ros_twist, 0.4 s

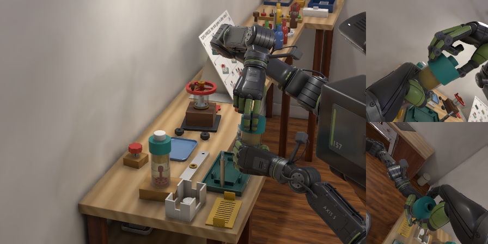R 362 -100 292, 6 1 -100, 71 70 5, 56, tips 15 12 124, 24 83 125, 6 83 125, -10 40 61, -21 39 55. L 363 -133 215, -34 -94 -9, -92 35 -16, 10, tips 16 -25 122, 22 -58 124, 5 -43 118, -12 -49 119, -27 -62 108. Base. Camera 1237 1074 978, -44 -79 -43, -87 50 -1

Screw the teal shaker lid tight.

right_twist: {linear: {x: 0.002, y: -0.004, z: -0.001}, angular: {x: 0.27, y: 0.17, z: -1.82}}
right_gripper: {position: 0.042}
right_thumb: {thumb_x: 0.000, thumb_y: 0.000, thumb_z: 0.000}
right_index: {index_x: 0.000, index_y: 0.000, index_z: 0.000}
right_middle: {middle_x: 0.000, middle_y: 0.000, middle_z: 0.000}
right_ring: {ring_x: 0.000, ring_y: 0.000, ring_z: -0.009}
right_little: {little_x: -0.001, little_y: 0.000, little_z: -0.006}
left_twist: {linear: {x: -0.001, y: -0.001, z: 0.000}, angular: {x: 0.00, y: 0.00, z: 0.00}}
left_gripper: {position: 0.000}
left_thumb: {thumb_x: 0.000, thumb_y: 0.000, thumb_z: 0.000}
left_index: {index_x: 0.000, index_y: 0.000, index_z: 0.000}
left_middle: {middle_x: 0.000, middle_y: 0.000, middle_z: 0.000}
left_ring: {ring_x: 0.000, ring_y: 0.000, ring_z: 0.000}
left_little: {little_x: 0.000, little_y: 0.000, little_z: 0.000}
cmd_vel: {linear: {x: 0.000, y: 0.000}, angular: {z: 0.000}}
